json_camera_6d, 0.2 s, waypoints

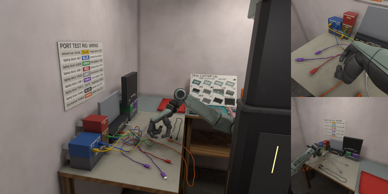R 74 220 993, 3 98 -18, -100 5 8, 6, tips 22 38 128, 24 74 130, 8 52 89, -13 49 80. Base. Camera 545, 1 -96 -27
{"arm": {"position": [0.074, 0.220, 0.993], "rotation": [-0.088, -0.178, -0.980, -0.996, 0.045, 0.081], "gripper": 0.006, "thumb": [0.022, 0.038, 0.128], "index": [0.024, 0.074, 0.130], "middle": [0.008, 0.052, 0.089], "ring": [-0.013, 0.049, 0.080]}, "base": [0.000, 0.000, 0.000]}

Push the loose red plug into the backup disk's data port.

{"arm": {"position": [0.074, 0.237, 0.998], "rotation": [-0.088, -0.178, -0.980, -0.996, 0.045, 0.081], "gripper": 0.006, "thumb": [0.022, 0.038, 0.129], "index": [0.024, 0.074, 0.130], "middle": [0.008, 0.052, 0.089], "ring": [-0.013, 0.049, 0.080]}, "base": [0.000, 0.000, 0.000]}
